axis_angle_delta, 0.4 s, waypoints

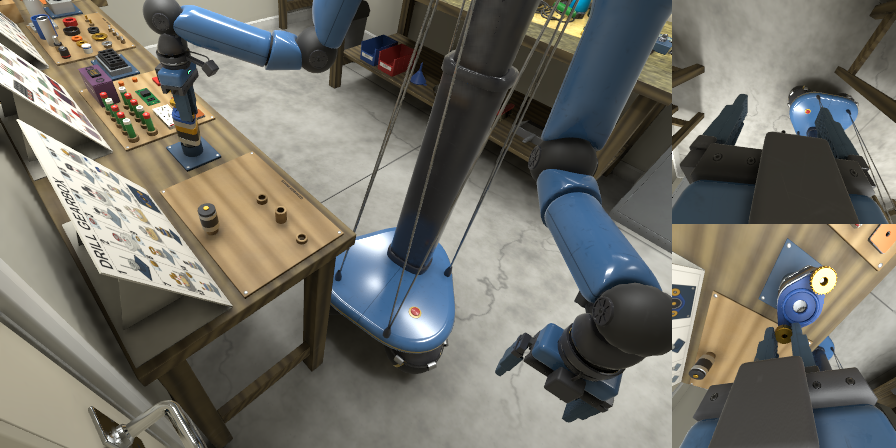R 390 -513 952, 0 0 -100, -86 -52 0, 22. L 476 404 924, 0 0 -100, 0 -100 0, 94. Base. Camera 832 242 1484, -56 -36 -75, -61 79 7

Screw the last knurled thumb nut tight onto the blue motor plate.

right position: 0.0 -0.1 0.0; rotation: 0.00 0.00 -1.00 54.6; gripper: 1.1
left position: 0.0 0.0 0.0
base: 0.0 0.0 0.0
